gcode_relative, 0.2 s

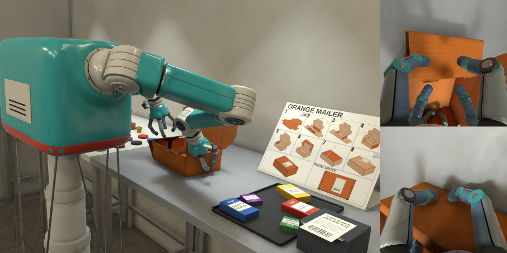R 475 -179 31, 50 -4 -87, -57 73 -37, 29, tips 0 -21 121, 17 0 120, 0 21 121, -18 0 120. L 470 64 118, 37 0 -93, 67 70 27, 56, tips 0 35 123, 35 0 123, 0 -35 123, -34 0 123. Base. Camera -454 -991 448, 70 68 -21, 71 -71 4

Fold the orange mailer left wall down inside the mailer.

T1 G91 G1 X0.8 Y0.6 Z2.0 A1.0 B-0.4 C0.9 S27.8
T1 M100 (thumb) 0.0 1.1 0.2
T1 M100 (middle) 0.0 -1.3 -0.3
T2 G91 G1 X0.0 Y0.0 Z0.0 A0.0 B0.0 C0.0 S55.6
